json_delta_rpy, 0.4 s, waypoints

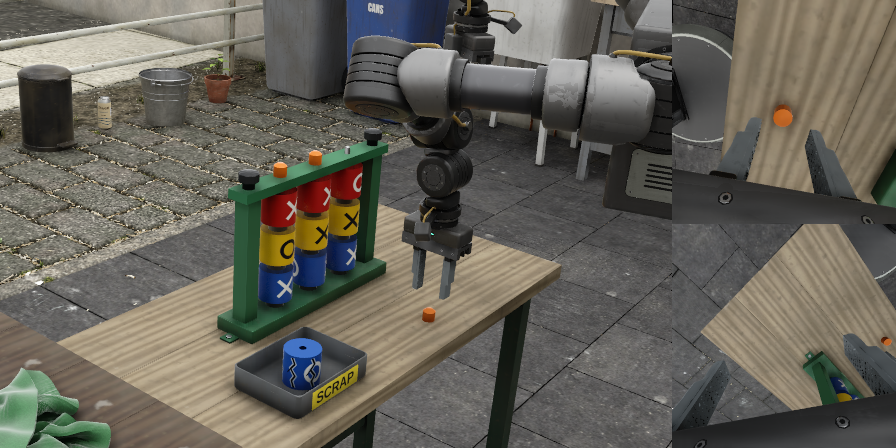R 447 -233 327, 0 0 -100, -70 72 0, 110. L 392 88 65, 0 0 -100, 96 -29 0, 44. Base. Camera 56 1536 783, 31 -87 -38, -93 -36 6

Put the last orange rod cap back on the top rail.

{"right": {"position": {"x": -0.2, "y": 0.1, "z": -0.3}}, "left": {"position": {"x": -1.0, "y": -0.1, "z": -47.0}, "rotation": {"roll": -0.2, "pitch": -0.1, "yaw": 0.0}}, "base": {"forward": -0.1, "left": 0.0, "turn_left": 0.0}}
